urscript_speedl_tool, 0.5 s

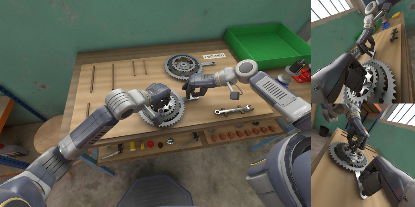R 139 506 382, -35 94 -1, -91 -34 24, 0, tips 21 44 81, 19 38 120, 6 44 74, -10 40 66, -23 39 60. L 43 486 330, 29 94 19, -62 33 -72, 0, tips 21 -45 80, 17 -46 124, 6 -44 74, -10 -40 67, -22 -39 60. Base. Camera 537, 0 83 56, 100 0 0

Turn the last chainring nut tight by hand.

speedl(in_tool([0.000, 0.000, 0.000, 0.00, 0.00, 0.00]), a=5) # right
rq_move(255) # right
set_thumb([0.000, 0.000, 0.000]) # right
set_index([0.000, 0.000, 0.000]) # right
set_middle([0.000, 0.000, 0.000]) # right
set_ring([0.000, 0.000, 0.000]) # right
set_little([0.000, 0.000, 0.000]) # right
speedl(in_tool([0.043, -0.022, 0.013, 0.00, 0.00, 0.00]), a=5) # left
rq_move(255) # left
set_thumb([0.000, 0.000, 0.000]) # left
set_index([0.000, 0.000, 0.000]) # left
set_middle([0.000, 0.000, 0.000]) # left
set_ring([0.000, 0.000, 0.000]) # left
set_little([0.000, 0.000, 0.000]) # left
set_base([0.000, 0.000, 0.000])
